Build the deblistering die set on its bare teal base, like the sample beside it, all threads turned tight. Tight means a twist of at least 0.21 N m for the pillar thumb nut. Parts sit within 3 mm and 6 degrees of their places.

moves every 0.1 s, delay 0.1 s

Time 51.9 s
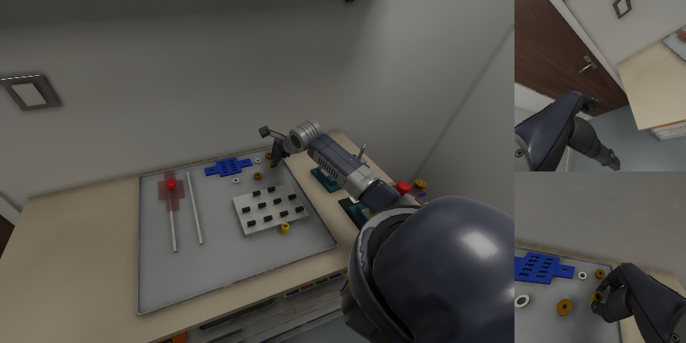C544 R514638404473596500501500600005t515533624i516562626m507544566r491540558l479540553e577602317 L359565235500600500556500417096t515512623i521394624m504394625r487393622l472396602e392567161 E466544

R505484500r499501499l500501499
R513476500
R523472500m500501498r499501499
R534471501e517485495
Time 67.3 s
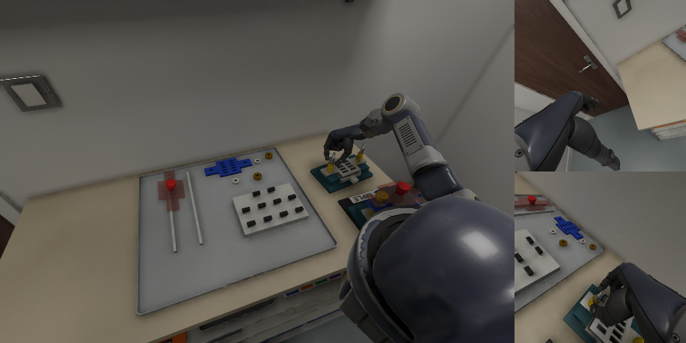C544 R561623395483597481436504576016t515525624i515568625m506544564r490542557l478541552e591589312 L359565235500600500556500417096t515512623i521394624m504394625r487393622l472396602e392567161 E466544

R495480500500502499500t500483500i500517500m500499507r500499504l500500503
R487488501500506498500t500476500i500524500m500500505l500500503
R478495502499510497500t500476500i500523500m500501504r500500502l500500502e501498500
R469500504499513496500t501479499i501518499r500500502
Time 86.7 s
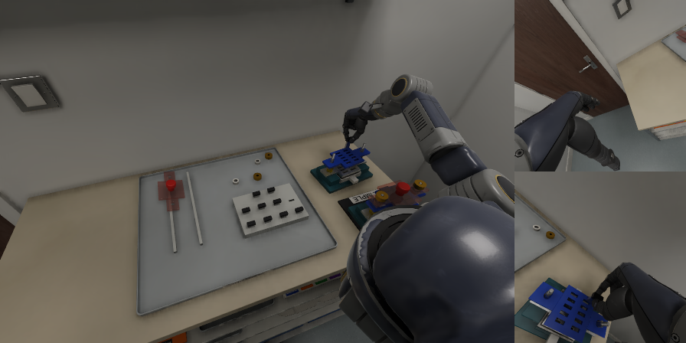C544 R577618410500600499458501591000t515537624i516558625m507545563r490542556l478541551e594580312 L359565235500600500556500417096t515512623i521394624m504394625r487393622l472396602e392567161 E466544

R500500498
hold
hold
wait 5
R500500498501500501500
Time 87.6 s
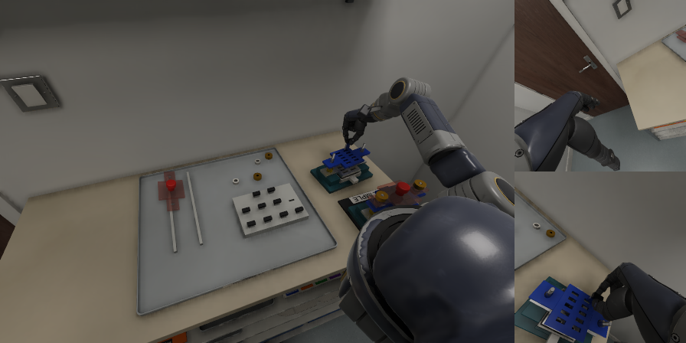C544 R577618410500600500458501591000t515537624i516558625m507545563r490542556l478541551e594580312 L359565236500600500556500417096t515512623i521394624m504394625r487393622l472396602e392567161 E466544

R500500498502501501500
R500500498502501501500
R500500498502501501500
R500501497
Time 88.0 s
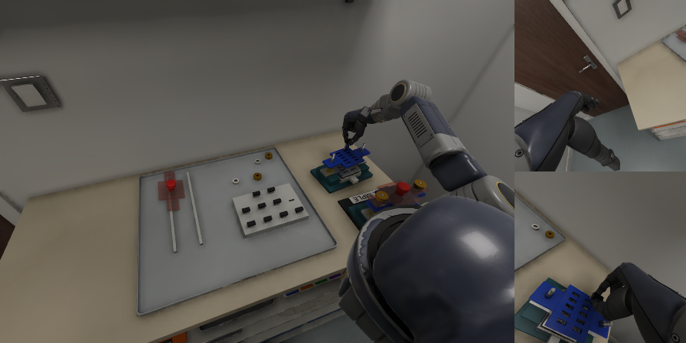C544 R576618410499600503459497591000t515537624i516558625m507545563r490542556l478541551e595582310 L359565236500600500556500417096t515512623i521394624m504394625r487393622l472396602e392567161 E466544

R500502498501501501500
R500503499
R500504499
R500505499
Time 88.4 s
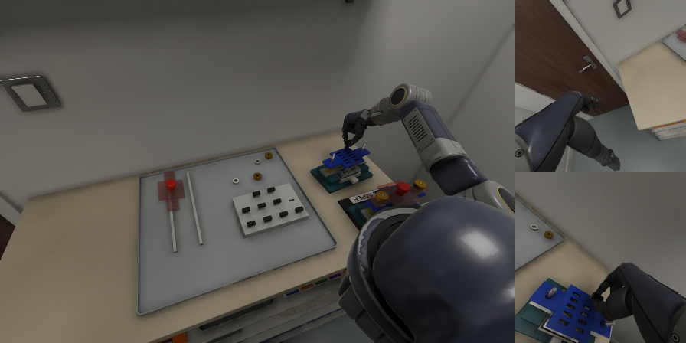C544 R576620409498600503460496591000t515537624i516558625m507545563r490542556l478541551e595584309 L359565236500600500556500417096t515512623i521394624m504394625r487393622l472396602e392567161 E466544

R500505499
R500505499
R500505498
R500505498
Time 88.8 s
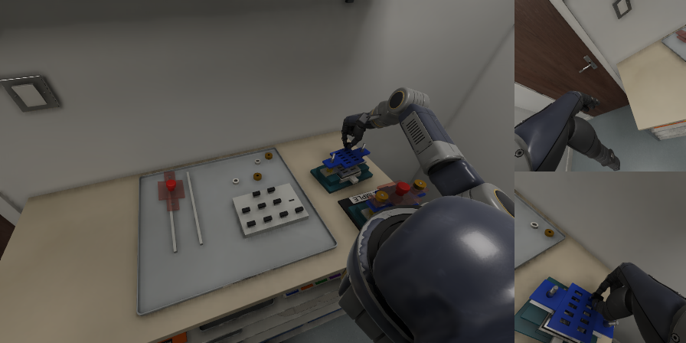C544 R576622409498600503460496591000t515537624i516558625m507545563r490542556l478541551e595585309 L359565236500600500556500417096t515512623i521394624m504394625r487393622l472396602e392567161 E466544

R501504499e501499499
R501504499
R500504499
R500505499t503510497r500501500l500501500
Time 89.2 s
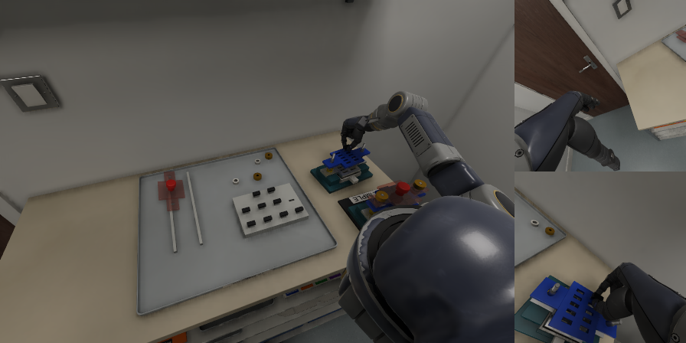C544 R576625409498600503460496591000t515537624i516558625m507545563r490542556l478541551e595585309 L359565236500600500556500417096t515512623i521394624m504394625r487393622l472396602e392567161 E466544

R500504499
hold
hold
R500499499
hold
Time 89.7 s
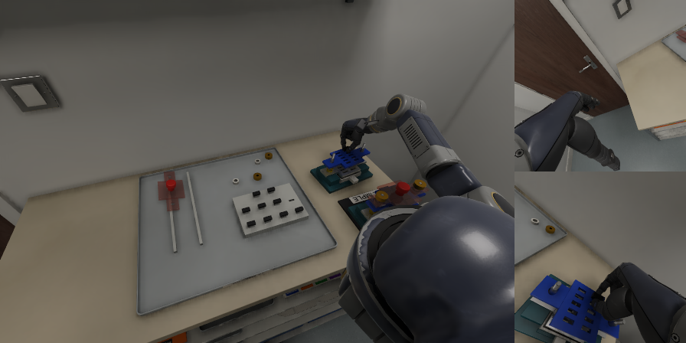C544 R576626409498600503460496591000t516537624i516558625m507545563r490543556l478542551e595586309 L359565236500600500556500417096t515512623i521394624m504394625r487393622l472396602e392567161 E466544

Rt501506498i501494498
Rt500501500i500499500
Rt500499500i500501500
Rt500497500i500503500
R500496499t500500499i500501500
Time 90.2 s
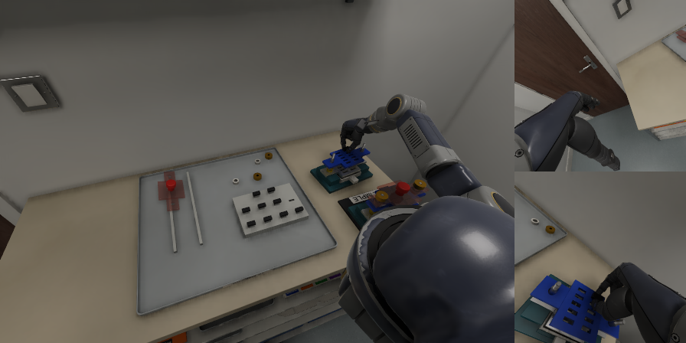C544 R576626409498600503460496591002t515535624i516560625m507545563r490543556l478542551e595586309 L359565236500600500556500417096t515512623i521394624m504394625r487393622l472396602e392567161 E466544

R500488499t501499500i500501500
R497479495t500495500i499504500m500499503r500499502l500499502
R491473488m500500504r500497504l501498503
R484472479500501499500m500499508r500498506l501498506
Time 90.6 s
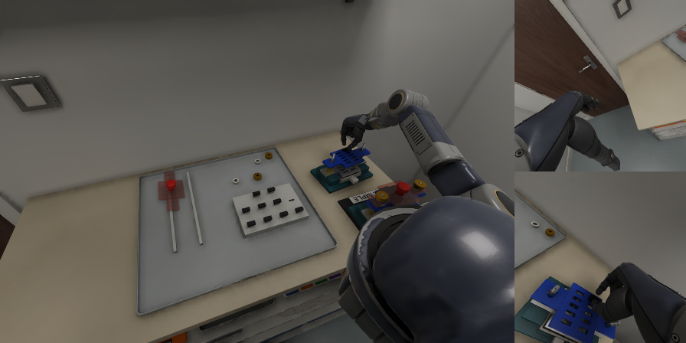C544 R575620408498600503460496591006t516532624i516562625m507544564r490542557l478541552e596583307 L359565235500600500556500417096t515512623i521394624m504394625r487393622l472396602e392567161 E466544

R476475470i500502500r500499504l500499503e513491483
R471481465499502500500t500499500m499501504r500500502l500500502
R469488462m499500502r500500502l500500502
R468494462499501500500m500499503
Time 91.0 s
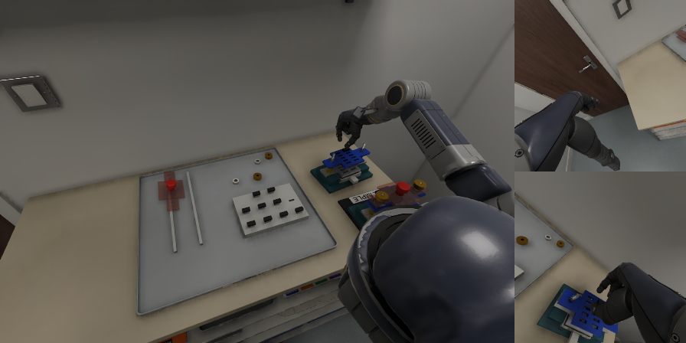C544 R562610393499600503462497592010t515529624i515565625m506544571r490540562l478540556e601582300 L359565236500600500556500417096t515512623i521394624m504394625r487393622l472396602e392567161 E466544

R468498461499501500500m500499503r500500502e506503484
R468501461499501500500m500500502r500500502l500500502e505502485
R468504461499501500500m500501501r500500502e503504488
R468509462499502500500r500500502e501507490
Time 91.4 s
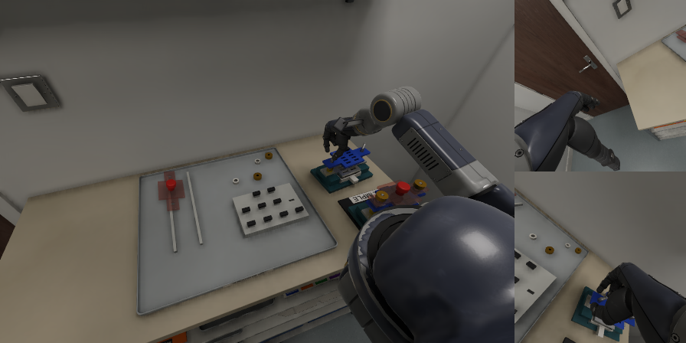C544 R550610379500600502463498593010t515529624i515565625m506543574r490540564l478540559e604584293 L359565236500600500556500417096t515512623i521394624m504394625r487393622l472396602e392567161 E466544

R469514463l501499501e499510491
R471519465499501500500
R473525468499501500500
R478530474499501500500
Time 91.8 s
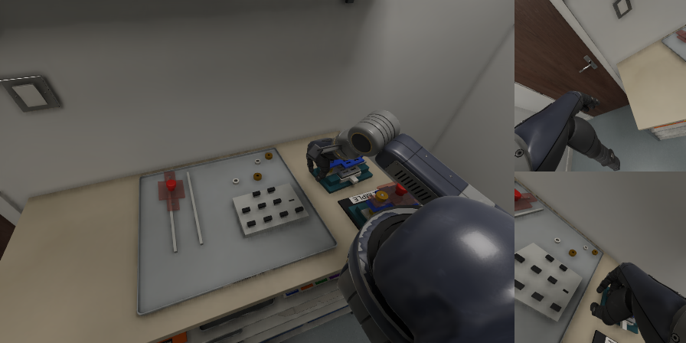C544 R535619362500600501466499594010t515529624i515565625m506544574r490540566l479539560e602590289 L359565236500600500556500417096t515512623i521394624m504394625r487393622l472396602e392567161 E466544

R486533482499501500500e494519490
R492530489e501501493
R497524495e509480499
R501515498e508481501
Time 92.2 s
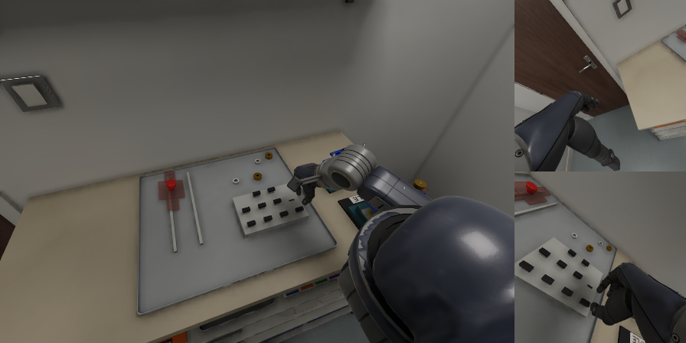C544 R530630356501600500467500594010t515529624i515565625m506544574r490540566l479539560e603591286 L359565236500600500556500417096t515512623i521394624m504394625r487393622l472396602e392567161 E466544

R502507499e503493500
hold
hold
hold
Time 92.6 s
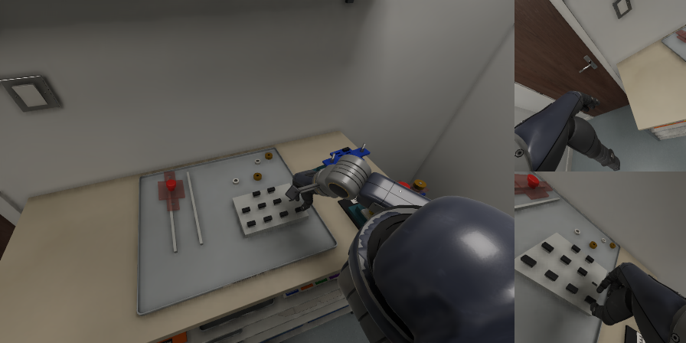C544 R531633356501600500467500594010t515529624i515565625m506544574r490540566l479539560e604589286 L359565236500600500556500417096t515512623i521394624m504394625r487393622l472396602e392567161 E466544

hold
hold
R501500500
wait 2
R501507499e504488502
R501515499500499500500e506485502
R501516499500498501500e503491501
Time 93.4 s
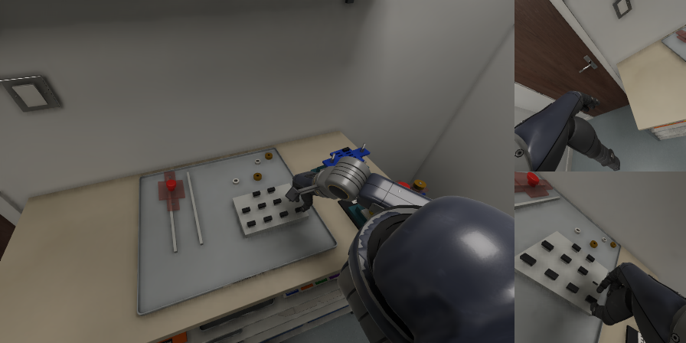C544 R531637357501600500466500594010t515529624i515565625m506544574r490540566l479539560e605586287 L359565236500600500556500417096t515512623i521394624m504394625r487393622l472396602e392567161 E466544

R501513498t500503500i500496500e500497500
R501507499i500495500
Rt500503500i500495500
Rt500503500i501495500
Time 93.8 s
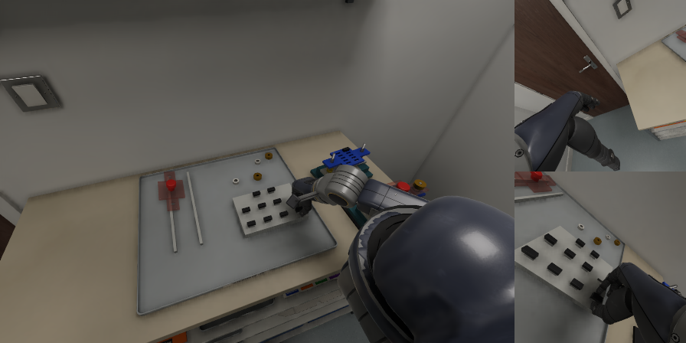C544 R531640356500600500465500594005t515532624i516560626m506544574r490540566l479539560e605585287 L359565236500600500556500417096t515512623i521394624m504394625r487393622l472396602e392567161 E466544

Rt500503500i501495500
Ri501495500
R501499499t499503500i500495500
R501494499t500501500i500497499
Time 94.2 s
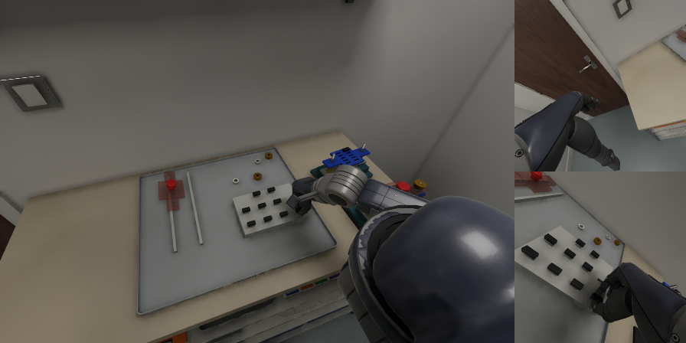C544 R531640356500600500465500594002t515534624i516557626m506544574r490540566l479539560e605585286 L359565236500600500556500417096t515512623i521394624m504394625r487393622l472396602e392567161 E466544

R500489499t500506498i501493497m500500499r500500499l500501498
R500486499t501510497i502489496m500500497r500500497l501500497
R501486499t501511496i502490496
R501491499t502511496i502489496m500500497r500500497l501500497
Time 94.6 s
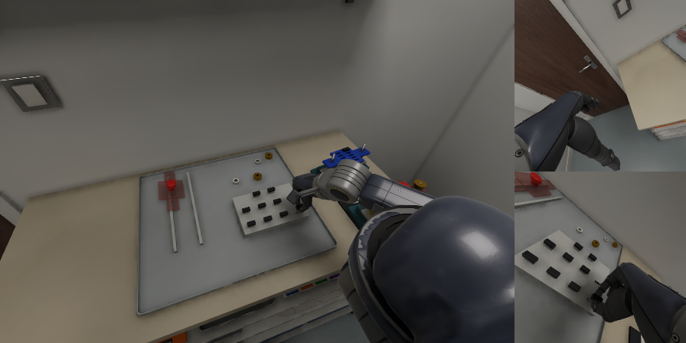C544 R531635356500600500465500594001t515534624i516556625m506544572r490540564l479539557e606582287 L359565236500600500556500417096t515512623i521394624m504394625r487393622l472396602e392567161 E466544

Rt501511497m500500497r500500497
Rm500500497l500500497
Rm500500497r500500497l500500498
R501498500
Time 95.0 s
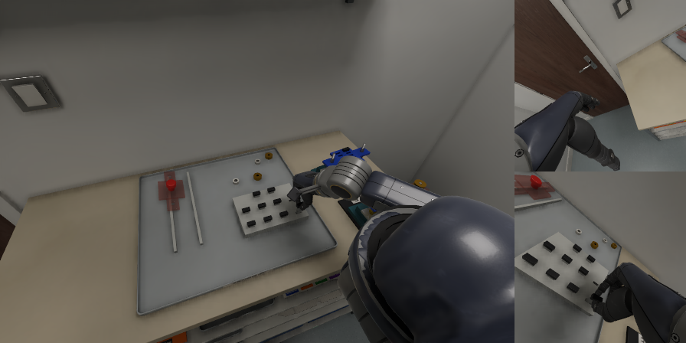C544 R531634356500600500465500594000t515535624i517556625m506544568r491540561l479539554e606582287 L359565236500600500556500417096t515512623i521394624m504394625r487393622l472396602e392567161 E466544

R502492500m500500497r500500497l500501498
R504484502500499500500
R508475508
R514469514500499500500t502511496m500500497r499501499l500501499e504474504
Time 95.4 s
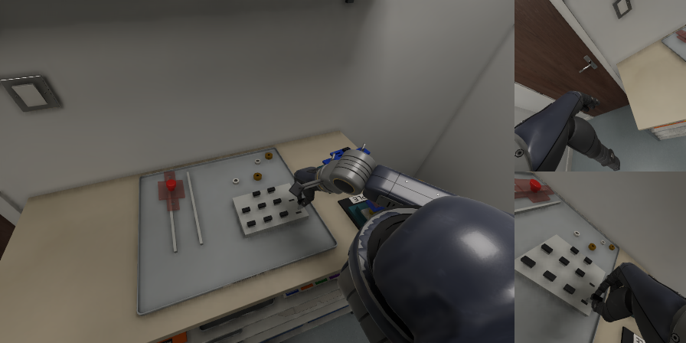C544 R532628358500600500464500593000t515535624i517556625m507544566r491540558l479540553e607577288 L359565236500600500556500417096t515512623i521394624m504394625r487393622l472396602e392567161 E466544

R520468521500499500500
R525469526500499500500
R529471529500499500500t502511497m500501499r500501499l500501499
R531474531500498500500
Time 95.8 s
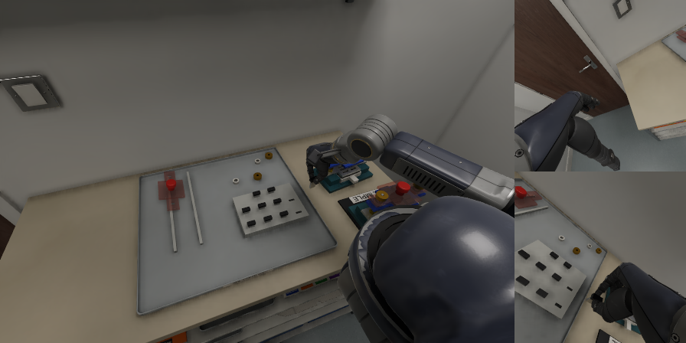C544 R544613371500600500462500593001t515535624i517556625m507545563r490541557l478541552e608568289 L359565236500600500556500417096t515512623i521394624m504394625r487393622l472396602e392567161 E466544

R531478532e499490507
R532481533500499500500r500502499e497491511
R533484534500498500500e496496513
R533487534e494499517
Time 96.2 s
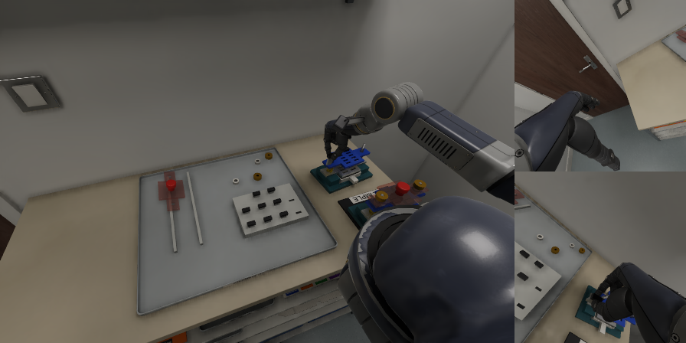C544 R556606384500600499460501592001t515535624i517556625m507545563r490543556l478542551e607565294 L359566236500600500556500417096t515512623i521394624m504394625r487393622l472396602e392567161 E466544

R534491535501499500500e493501518
R534495535501499500500e491502521
R533504534501498500500e490504521
R531513532
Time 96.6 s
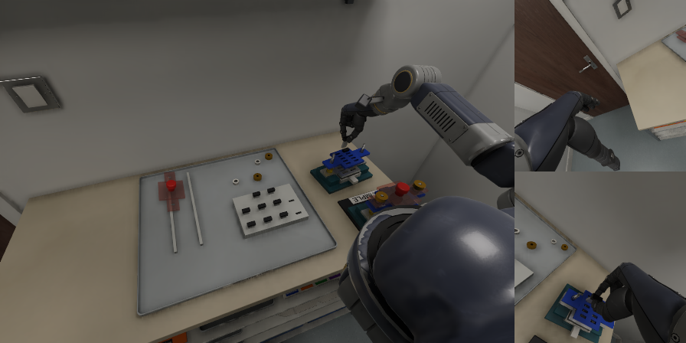C544 R572606401499600500458500591001t515535624i517556625m507545563r490543556l478542551e603566303 L359565236500600500556500417096t515512623i521394624m504394625r487393622l472396602e392567161 E466544

R524522524
R515527514500499499500
R508525506
R503518501
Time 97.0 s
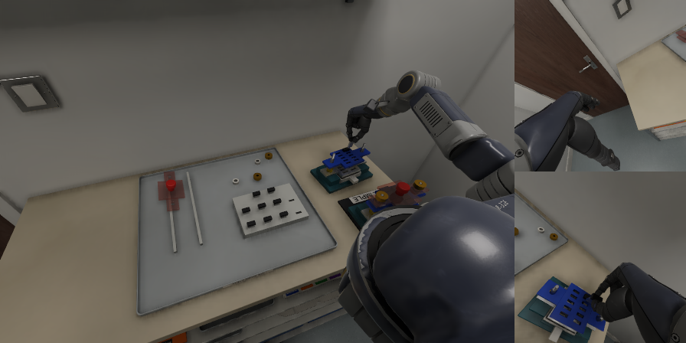C544 R578615407500600499457501590001t515535624i517556625m507545563r490543556l478542551e599571308 L359565235500600500556500417096t515512623i521394624m504394625r487393622l472396602e392567161 E466544

R500509498
R500502498
hold
hold
hold
